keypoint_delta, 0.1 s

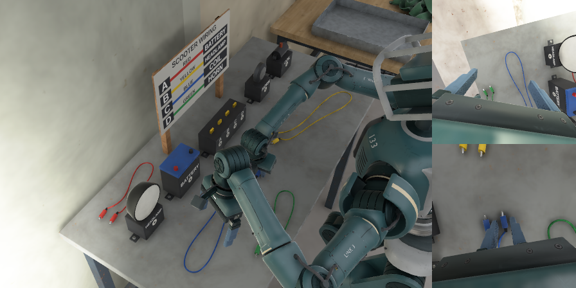R 132 1110 911, 14 95 27, 88 1 -47, 26. L -6 920 593, -18 98 -11, -51 0 86, 110. Base. Camera 1133, 0 73 68, 100 0 0

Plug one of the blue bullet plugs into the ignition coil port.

R500505500 L500500500 B500500500
